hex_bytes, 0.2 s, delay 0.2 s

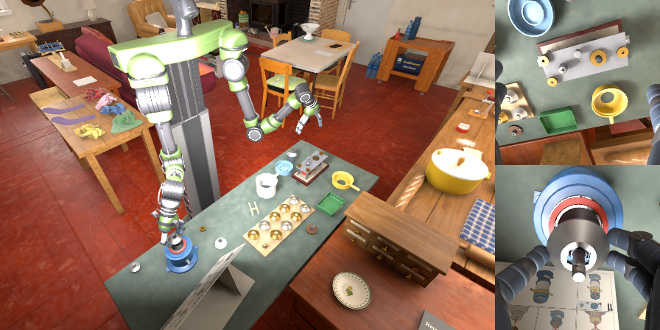R -336 937 614, 0 100 0, 41 0 91, 51, tips 0 -34 146, 12 35 147, -12 33 147. L 325 808 1227, 0 100 0, 91 0 41, 126, tips 0 75 145, 12 -74 147, -12 -74 147. Base. Camera 1875, -2 66 75, 100 3 0

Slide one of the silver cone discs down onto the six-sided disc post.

7FD8058237EB7F87E9B63800800800800800800800800800800800800800800800000800800800800800800800800800800800800
